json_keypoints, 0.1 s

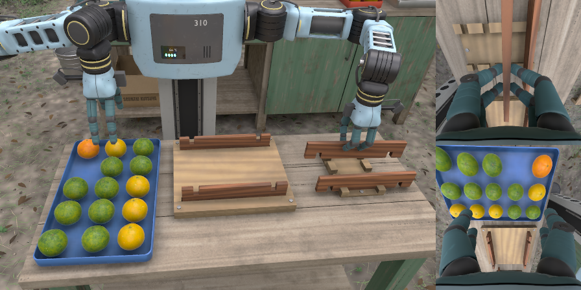R 382 -190 204, 0 0 -100, -100 0 0, 112, tips 19 -66 131, 19 66 131, -19 66 131, -19 -66 131. L 402 410 118, 1 0 -100, 100 -3 1, 5, tips 19 8 130, 19 -13 131, -19 -14 131, -19 8 131. Base. Camera 1055 -17 692, -76 9 -65, 10 99 3
{"right": {"points": [381.9, -190.0, 323.7, 448.1, -189.8, 203.9, 316.4, -190.3, 203.6], "thumb": [18.6, -65.9, 131.2], "index": [18.6, 65.7, 131.2], "middle": [-18.6, 65.7, 131.2], "ring": [-18.6, -65.7, 131.2]}, "left": {"points": [401.1, 409.9, 238.1, 414.4, 409.3, 118.2, 389.0, 410.1, 118.1], "thumb": [18.6, 8.3, 130.4], "index": [18.6, -13.3, 130.9], "middle": [-18.6, -13.6, 130.7], "ring": [-18.6, 8.1, 130.9]}, "base": [0.0, 0.0, 0.000]}

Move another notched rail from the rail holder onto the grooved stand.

{"right": {"points": [382.4, -190.4, 323.5, 448.5, -189.9, 203.7, 316.8, -190.4, 203.4]}, "left": {"points": [397.4, 355.8, 253.4, 407.6, 354.1, 133.4, 388.1, 358.8, 133.4], "thumb": [18.6, -11.7, 119.0], "index": [18.6, 17.9, 112.2], "middle": [-18.6, 17.3, 112.3], "ring": [-18.6, -19.8, 112.9]}, "base": [0.0, 0.1, 0.000]}
